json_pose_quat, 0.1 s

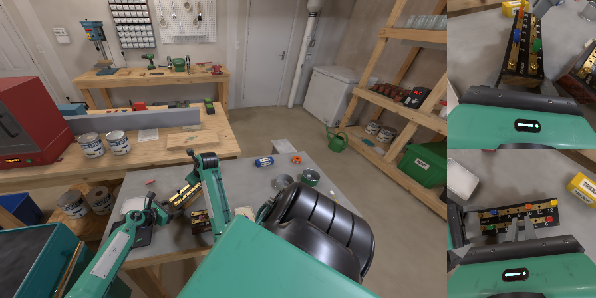R 541 -452 104, 48 -2 -88, -4 -100 0, 14. L 561 -346 27, -4 -87 -50, -100 5 -1, 75. Camera 105 -74 727, 45 -66 -60, -82 -57 0
{"right": {"position": [0.541, -0.452, 0.104], "rotation": [0.006, 0.968, -0.017, 0.250], "gripper": 0.014}, "left": {"position": [0.561, -0.346, 0.027], "rotation": [0.360, 0.596, -0.628, 0.347], "gripper": 0.075}}

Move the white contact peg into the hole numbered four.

{"right": {"position": [0.541, -0.458, 0.102], "rotation": [0.008, 0.968, -0.022, 0.251], "gripper": 0.000}, "left": {"position": [0.561, -0.347, 0.028], "rotation": [0.357, 0.595, -0.630, 0.350], "gripper": 0.055}}
